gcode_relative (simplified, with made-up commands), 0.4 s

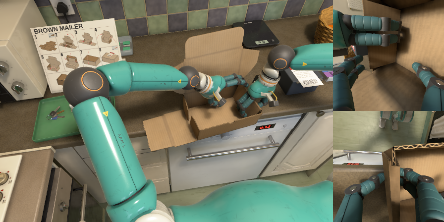R 442 -152 965, -3 18 -98, -13 98 18, 17, tips 0 -14 143, 12 19 145, -12 20 145. L 499 -96 1009, 19 -74 -64, -8 64 -76, 104, tips 0 60 146, 12 -61 147, -12 -60 147. Base. Camera -15 184 1617, 62 -5 -79, -14 -99 -5

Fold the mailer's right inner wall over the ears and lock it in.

T1 G91 G1 X0.5 Y-1.6 Z1.3 A7.2 B1.0 C0.1 S1.7
T1 M100 (thumb) 0.0 -0.8 1.9
T2 G91 G1 X0.0 Y0.0 Z0.0 A0.0 B0.0 C0.0 S106.8
T2 M100 (thumb) 0.0 1.2 -0.4
